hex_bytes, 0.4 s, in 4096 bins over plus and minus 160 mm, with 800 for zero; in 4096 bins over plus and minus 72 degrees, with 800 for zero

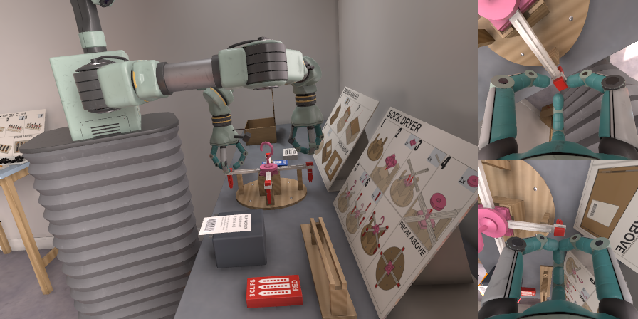R 176 306 925, 0 100 0, 89 0 -46, 1, tips 0 -8 133, 7 5 133, -7 5 133. L -75 342 958, 0 100 0, -13 0 -99, 29, tips 0 23 133, 20 -11 133, -20 -11 132. Base. Camera 431, -4 31 95, 99 12 0

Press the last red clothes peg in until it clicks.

58C89745F8008008009008006D083292B8A68476DF8A88487927065AE800800800A0B8008968328A27AC84876579C848800800800
